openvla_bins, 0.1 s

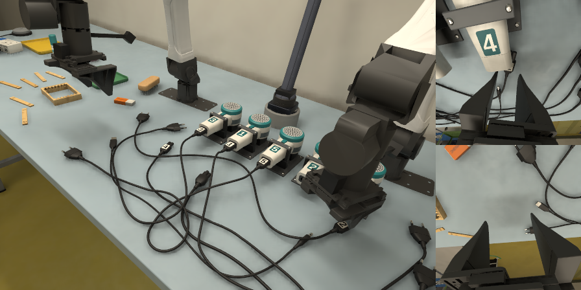R -295 -145 743, -11 86 50, 82 36 -44, 75. L 225 125 527, -15 85 50, 47 51 -72, 36. Camera 1269, 6 -83 -55

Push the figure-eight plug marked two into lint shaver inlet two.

128 128 128 128 128 128 255 128 132 131 128 128 128 122
